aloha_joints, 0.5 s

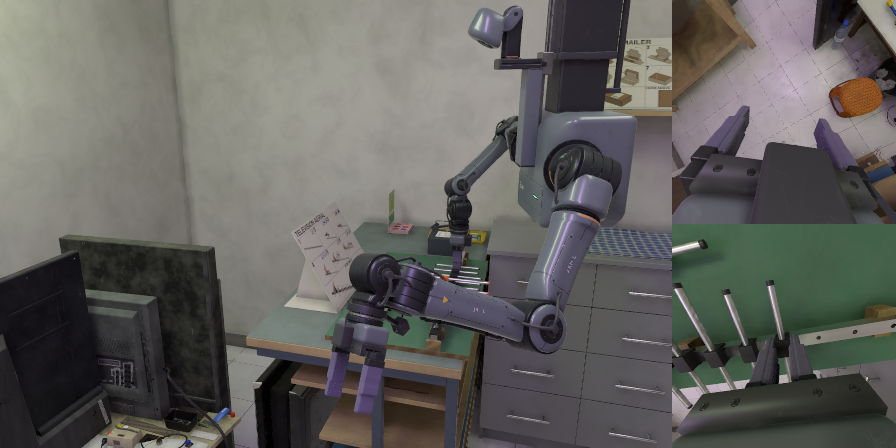R joints 78 101 -121 125 -51 -21 -59, 195 -459 70, 0 0 -100, -25 -97 0, 19. L joints 21 29 17 90 9 -98 -2, 524 622 243, 21 42 -88, 53 -81 -26, 94. Torso joints 533. Base. Camera 473 1399 769, 8 -96 -28, -100 -8 -2
[0.373, 0.505, 0.293, 1.574, 0.155, -1.719, -0.043, 1.00, 1.357, 1.757, -2.119, 2.189, -0.891, -0.374, -1.036, 0.20, 0.533, 0.000, 0.000, 0.000]

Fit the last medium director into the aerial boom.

[0.373, 0.505, 0.293, 1.574, 0.155, -1.719, -0.043, 1.00, 1.360, 1.770, -2.100, 2.201, -0.915, -0.369, -1.031, 0.36, 0.533, 0.000, 0.000, 0.000]
